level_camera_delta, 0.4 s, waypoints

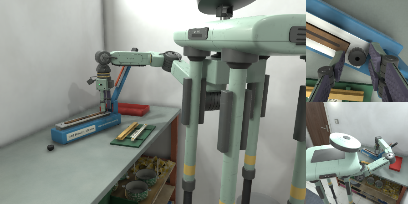R -242 331 1235, 0 100 0, 16 0 99, 36. Base. Camera 436, 0 24 97, 100 -1 0

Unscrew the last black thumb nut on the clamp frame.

R500500500500560500481 B500500500
